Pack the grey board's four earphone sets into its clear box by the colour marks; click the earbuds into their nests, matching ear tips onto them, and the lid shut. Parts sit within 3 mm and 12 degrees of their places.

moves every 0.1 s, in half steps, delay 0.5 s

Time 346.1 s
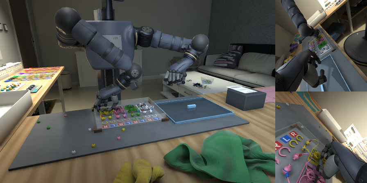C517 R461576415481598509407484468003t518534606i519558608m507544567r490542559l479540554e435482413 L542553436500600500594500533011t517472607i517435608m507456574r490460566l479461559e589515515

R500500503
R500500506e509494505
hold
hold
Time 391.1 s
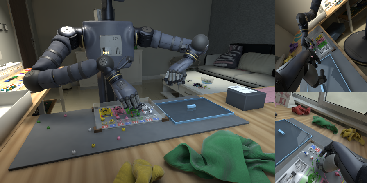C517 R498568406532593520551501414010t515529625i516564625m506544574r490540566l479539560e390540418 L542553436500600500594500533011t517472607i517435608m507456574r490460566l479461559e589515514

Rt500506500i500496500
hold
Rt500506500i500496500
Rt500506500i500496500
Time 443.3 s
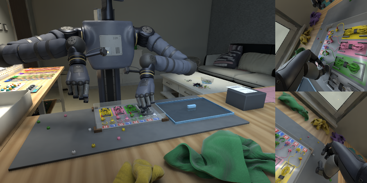C517 R451553389500600500532500405011t517529606i517566608m506543574r490540566l479539560e363513417 L506571409516599495530500595001t515465625i516441626m507456568r490459560l478460555e568538483

L500500506481582485500t501491498m500500499r499499499
L503502506481576488500
L504506504483564492500m500500499r500499499l500499499
L504512501487542496500r500500499
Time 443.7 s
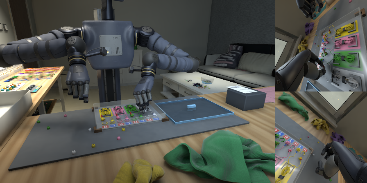C517 R451553389500600500532500405011t517529606i517566608m506543574r490540566l479539560e363513417 L506569409521596484558501581001t515465625i516441626m507456567r490459560l478460555e571535485

L503516500493522499500
hold
L500504500
hold
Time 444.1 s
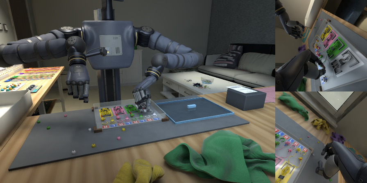C517 R452553389500600500532500405011t517529606i517566608m506543574r490540566l479539560e363513417 L505569409515590460593500536001t515465625i516442626m507456566r490458559l478460554e578528489

hold
Lt501493498i501507498m500500499
Lt500498499i500502499m500500499
Lt500501500i500499500m500500501
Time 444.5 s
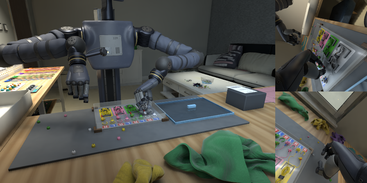C517 R451553389500600500532500405011t517529606i517566608m506543574r490540566l479539560e363513417 L506571409510588454598500522001t515465625i516442627m507456566r490458558l478459553e579527491

Lt500502500i500498500m500500501
Lt500503500i499497500
Lt500504500i499496500
Li499496499m500501503r500500502l501501502
Lt501501499i500498499m499501505l501502503
Li500500499m499501505r500503504l500501502
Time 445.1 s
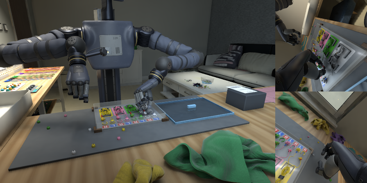C517 R451553389500600500532500405011t517529606i517566608m506543574r490540566l479539560e363513417 L506571409510588454598500522003t514466625i515440627m507456566r490458558l478459553e579527491

Lr500502504l500500502
Lm500500502r500501505l500500502
Lm500500502
Ll500500502
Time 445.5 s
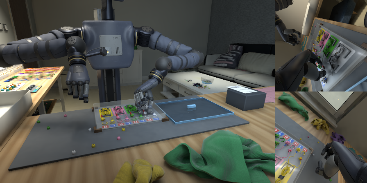C517 R451553389500600500532500405011t517529606i517566608m506543574r490540566l479539560e363513417 L506571409510588454598500522008t514470625i515437626m507456568r490458560l478459554e579527491

hold
hold
L501482501t500502500i500498500l501500501
L500462500503500500500
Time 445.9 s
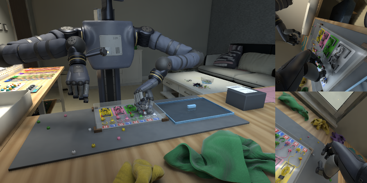C517 R451553389500600500532500405011t517529606i517566608m506543574r490540566l479539560e363513417 L506571409510588454598500522007t515469624i515437625m506457572r490460565l478460557e579527491

L500450497510496504500
L500450494520490508500l500501501e499470475
L501466490540478515500e491474462
L502484489559464522500
L504494487559450527500
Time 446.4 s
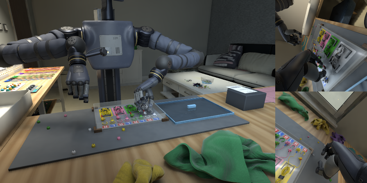C517 R452553389500600500532500405011t517529606i517566608m506543574r490540566l479539560e363513417 L506569409510588454598500522009t515470624i515436625m506457574r490460566l479460559e580526491

L504498487549440529500
L505500491538432527500
L504500496528432523500
L503500497518444516500
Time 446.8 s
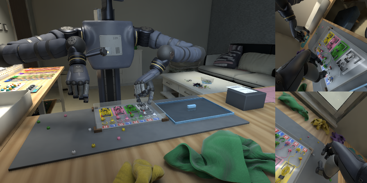C517 R451553389500600500531500405011t517529606i517566608m506543574r490540566l479539560e363513417 L506561409506597476594502534010t515471624i515435625m506457574r490460566l479461560e579521486

L503500497512460511500e508498512
L501500499506480505500
hold
hold
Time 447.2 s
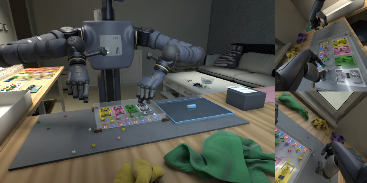C517 R452553389500600500532500405011t517529606i517566608m506543574r490540566l479539560e363513417 L506561408488599509569502572010t515471624i515435625m506457574r490460566l478461560e577521482

hold
hold
hold
hold
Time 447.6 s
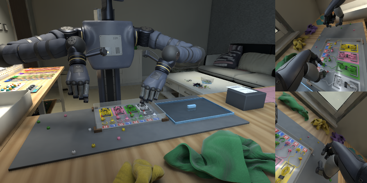C517 R452553389500600500532500405011t517529606i517566608m506543574r490540566l479539560e363513417 L506561407478597512549500587010t515471624i515435625m506457574r490460566l478461560e578521485

L500514500
L500530500
L500538500
L501536499
L500532500
L500528500
L500518500
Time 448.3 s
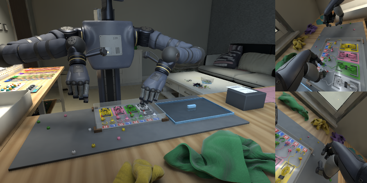C517 R451553389500600500532500405011t517529606i517566608m506543574r490540566l479539560e363513417 L506563407479597512549500587010t515471624i515435625m506457574r490460566l478461560e578522485

hold
hold
hold
Lt500496500i500504500
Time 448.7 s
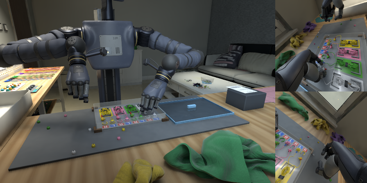C517 R451553389500600500532500405011t517529606i517566608m506543574r490540566l479539560e363513417 L506570407479597512550500587010t515471624i515435625m506457574r490460566l478461560e577525486

hold
Li500505500
Lt500497500i501505500
Lt500497500i501505500
Lt500497500i501505500
Lt500498500i500503499
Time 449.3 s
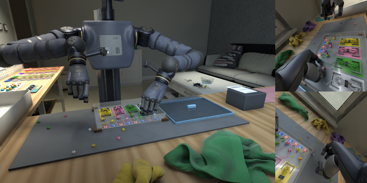C517 R451553389500600500532500405011t517529606i517566608m506543574r490540566l479539560e363513417 L506572407479597512549500587009t515471624i515436625m506457574r490460566l478461560e577526486

Lt500495498i500507497m500500498r500500497l501500498
Lm500500497
Lt501492498i501507498m500500497r500500497l501500497
Lm500500497r500500497l501500497
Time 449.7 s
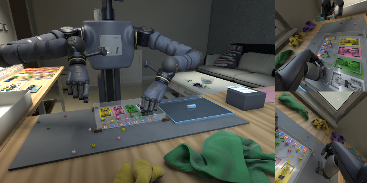C517 R451553389500600500532500405011t517529606i517566608m506543574r490540566l479539560e363513417 L506572407479597512549500587003t515467624i516441626m506457574r490460566l478461560e577526486

Lm500500497r500500497
Lm500500497r500500497l500500498
hold
L500498500m500500497r500499498l500499498
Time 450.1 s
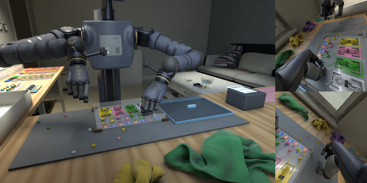C517 R451553389500600500532500405011t517529606i517566608m506543574r490540566l479539560e363513417 L506572407479597512549500587002t515467624i516443625m506457572r490460564l479461558e577526486

L499492501493502493500
L496486502479506478500
L496486499464514462500
L495490493448522447500m500499499r500499499l500499499
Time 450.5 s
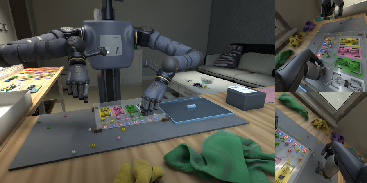C517 R451553389500600500532500405011t517529606i517566608m506543574r490540566l479539560e363513417 L506571407479597512549500587001t515466624i516443626m506456569r490460561l479461555e577526486

L498496490444522446500
L501500487454518458500
L504504490472512474500e499506501
L503502494488506489500
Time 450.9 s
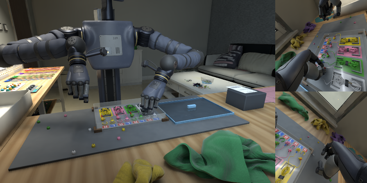C517 R452553389500600500532500405011t517529606i517566608m506543574r490540566l479539560e363513417 L506570407486599506551502586000t515465624i516444625m506456566r490459559l479460553e577525486

hold
hold
hold
hold
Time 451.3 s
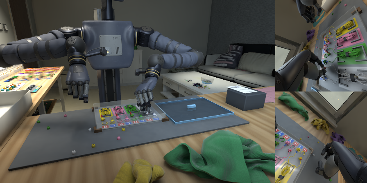C517 R451553389500600500532500405011t517529606i517566608m506543574r490540566l479539560e363513417 L507569404519594470565510575000t515465624i516444625m506455565r490459558l478459553e577526486

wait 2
L501510501501504501500
L503516500502506504500
L503514500
L503504500500502500500
hold
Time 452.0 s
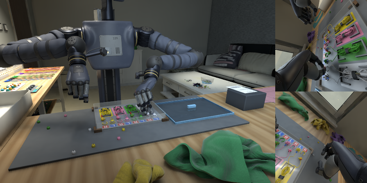C517 R452553389500600500532500405011t517529606i517566608m506543574r490540566l479539560e363513417 L508569403523591465568511573000t515465624i516444625m506455565r490459558l478459553e577526486

hold
Lt501495499i501504499
Lt500498500i500501500
Lt500501500i500499500
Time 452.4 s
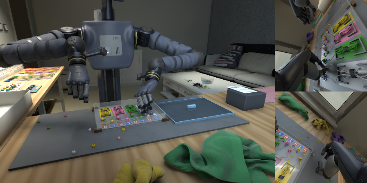C517 R452553389500600500532500405011t517529606i517566608m506543574r490540566l479539560e363513417 L508571403520592465570512571000t515465624i516444625m506455565r490459558l478459553e577526487

Lt500503500i500498500
Lt500504500i499497500
hold
Lt500501500i499498500
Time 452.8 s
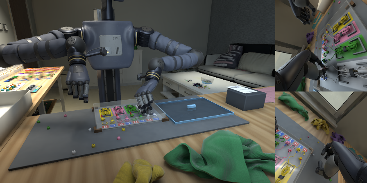C517 R451553389500600500532500405011t517529606i517566608m506543574r490540566l479539560e363513417 L508571403520591465570512570000t515465624i516444625m506455565r490459558l478459553e578526487

hold
hold
hold
Li500498500m500500502r500500502l500501502
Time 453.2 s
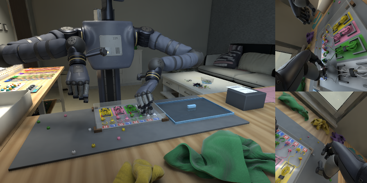C517 R451553389500600500532500405011t517529606i517566608m506543574r490540566l479539560e363513417 L508571403520591465570511570004t515467624i516442626m506455565r490459558l478459553e578526487

Lt500501500r500500504l500500503
Lm500502505r500501503l500501503
Lm500501504
Lr500500502l500500502
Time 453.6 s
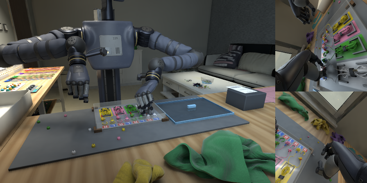C517 R451553389500600500532500405011t517529606i517566608m506543574r490540566l479539560e363513417 L508571403520591465570511570006t515468624i516440626m506455565r490459558l478459553e578526487

L500496500t500502500i500497500m500500502r500500502l500500502
L500480500m500501503
L497462500501498501500i499498500m500500502r500500502l500500502
L487452499510492509500m500500502
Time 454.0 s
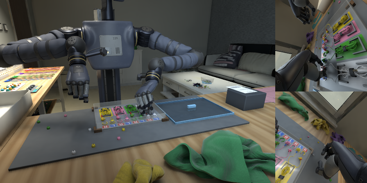C517 R451553389500600500532500405011t517529606i517566608m506543574r490540566l479539560e363513417 L508571403520591465570511570007t515469624i516438626m506456568r490459561l478460555e578526487

L473452497521482519500r500500502
L456468492535468533500l501501501
L443488491547460543500
L449498494543464539500e467508459
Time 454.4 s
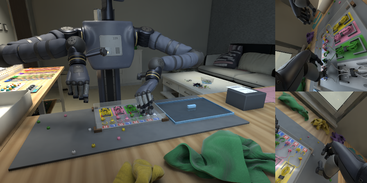C517 R452553389500600500532500405011t517529606i517566608m506543574r490540566l479539560e363513417 L508570403520591465570512570009t515470624i516436626m507457572r490459563l478460557e578525487

L465500497529474527500e478504474
L484498499515486514500
L494500500
hold
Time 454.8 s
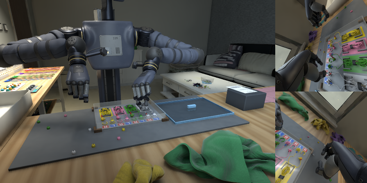C517 R452553389500600500532500405011t517529606i517566608m506543574r490540566l479539560e363513417 L502561403510598481558509581010t515471624i515435626m507457574r490459565l478460559e575523480

hold
hold
hold
hold
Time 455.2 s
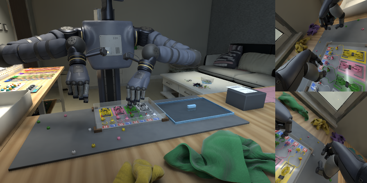C517 R451553389500600500532500405011t517529606i517566608m506543574r490540566l479539560e363513417 L493561403490599505540500592010t515471624i515435626m507457574r490459566l479461560e570524474

L496514502
L492530503
L494538503
L499536501
L499534501
L500528500
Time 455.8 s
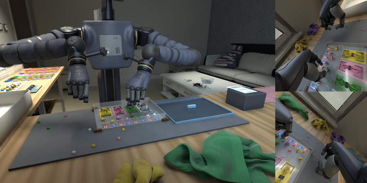C517 R451553389500600500532500405011t517529606i517566608m506543574r490540566l479539560e363513417 L493561403490599505540500592010t515471624i515435626m507457574r490459566l479461560e569524474

L500518500
hold
hold
hold
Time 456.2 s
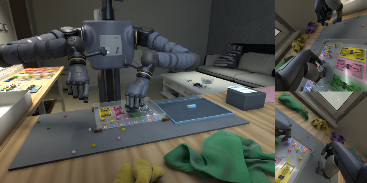C517 R451553389500600500532500405011t517529606i517566608m506543574r490540566l479539560e363513417 L492569403490599505540499592010t515471624i515435626m507457574r490459566l479461560e568528475

hold
Lt500496500i501505500
Lt500495500i501506500
Li501506500
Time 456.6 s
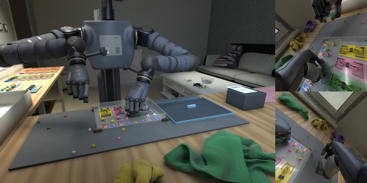C517 R451553389500600500532500405011t517529606i517566608m506543574r490540566l479539560e363513417 L492572403490599505540500592010t515471624i515435626m507457574r490459566l479461560e568530475

Lt500496500i501506500
Lt500500499i500502500
Lt500496499i500506498m500500499r500500499l500500499
Lt501494498i501507497m500500497r500500497l500500497
Lt501492498
Lm500500497r500500497l501500497
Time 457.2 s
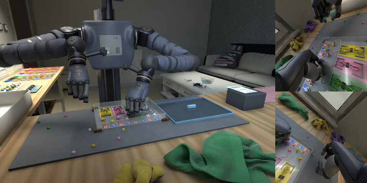C517 R451553389500600500532500405011t517529606i517566608m506543574r490540566l479539560e363513417 L492572403490599505540500592003t515467624i516440626m507457574r490459566l479461560e568530475

Lm500500497r499500497l501499498
Lm500500497l500499498
Lm500500497r500500497l500499498
L500498500
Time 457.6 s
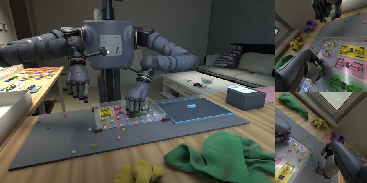C517 R451553389500600500532500405011t517529606i517566608m506543574r490540566l479539560e363513417 L492572403490599505540500592002t515467624i516443625m507457572r491459564l479461558e568530475

L500494500499504499500m500499498r500499498l500499498
L499488501493516493500
L497486503488532486500
L495490506482554475500
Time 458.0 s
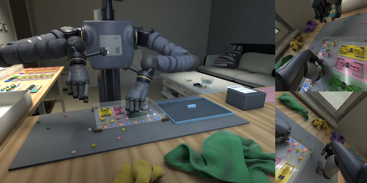C517 R451553389500600500532500405011t517529606i517566608m506543574r490540566l479539560e363513417 L492572403490599505540500592002t515466624i516442625m507457568r490460561l479460555e568530475

L493494507473572467500
L493498510466580469500
L496502513464580475500e520474510
L501504514462576482500
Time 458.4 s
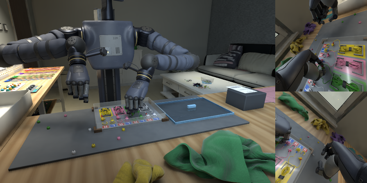C517 R452553389500600500532500405011t517529606i517566608m506543574r490540566l479539560e363513417 L492570403494600502547501588002t515466624i516442625m507456566r490459558l478459553e568529475

L502508513466566487500
L502512507474544493500
L501516501487522496500
L500512500496510499500
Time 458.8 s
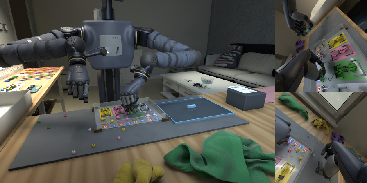C517 R451553389500600500532500405011t517529606i517566608m506543574r490540566l479539560e363513417 L491569404511597479585501552002t515466624i516442625m507456566r490459558l478459553e570524474

hold
hold
hold
Lt500497499i500503499
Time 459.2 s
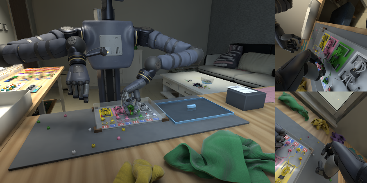C517 R452553389500600500532500405011t517529606i517566608m506543574r490540566l479539560e363513417 L492571405506589454599500514002t515466624i516442625m507456566r490459558l478459553e574521478

Lt501500500i500501500
Lt500502500i500499500
Lt500503500i500497500
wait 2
Lt499500500i500498500m500500502r500501503l500502502
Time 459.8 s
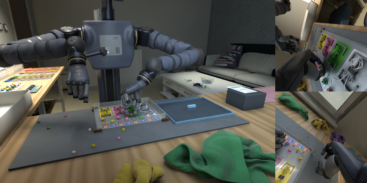C517 R451553389500600500532500405011t517529606i517566608m506543574r490540566l479539560e363513417 L491572405505588453599500511002t515466624i516442625m507456566r490459558l478459553e574522478

Lr500502503l500501504
Li499498500m500502505r500501506
Ll500500503
Lm500501504
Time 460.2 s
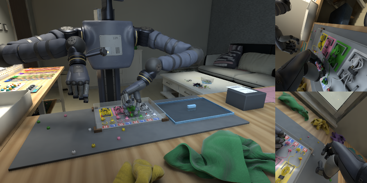C517 R451553389500600500532500405011t517529606i517566608m506543574r490540566l479539560e363513417 L492572405505588454599500511006t516469624i516440625m507456566r490459558l478459553e574522478

Lr500500502l500500502
Lm499500502
L501490501t500502500i500499500m499499502l501500501
L501472501
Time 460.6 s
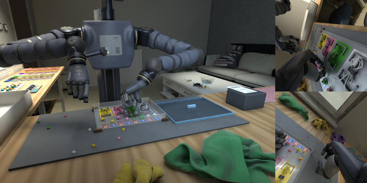C517 R451553389500600500532500405011t517529606i517566608m506543574r490540566l479539560e363513417 L491572405505588454599500511007t515469624i516438625m507456569r490460562l478460556e574522478

L501456499506496503500i500499500m500499501l501501501
L500448497517490505500
L501456496534478510500
L504474493555464518500
L508488491562452524500e485488475
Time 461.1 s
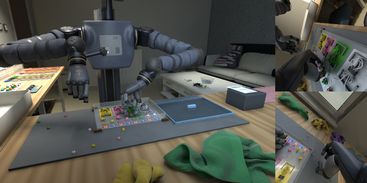C517 R451553389500600500532500405011t517529606i517566608m506543574r490540566l479539560e363513417 L492571405505588454599500511007t515469624i515436626m506457573r490460566l478460559e574521478

L510496493559440527500e494494489
L510500495548432528500e506502508
L510500498535424527500
L511500500526420524500
